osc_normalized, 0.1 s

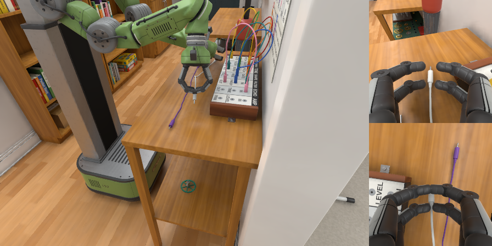R 533 -198 822, 6 -34 -94, -98 -18 0, 0, tips 19 -4 131, 18 5 131, -18 11 130, -18 -8 130. L 530 227 797, 27 80 -53, 95 -32 0, 16, tips 18 16 131, 18 -16 131, -18 -16 131, -18 16 131. Base. Camera 687 -801 1183, -25 75 -61, 96 28 -4

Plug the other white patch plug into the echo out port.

[0.000, 0.000, 0.000, 0.000, 0.000, 0.000, 1.00, 0.000, 0.000, 0.000, 0.000, 0.000, 0.000, 0.000, 0.000, 0.000, 0.000, 0.000, 0.000, -0.001, 0.000, -0.037, 0.003, 0.001, 0.007, 0.73, 0.000, 0.000, 0.000, 0.000, 0.000, 0.000, 0.000, 0.000, 0.000, 0.000, 0.000, 0.000, 0.000, 0.000, 0.000]
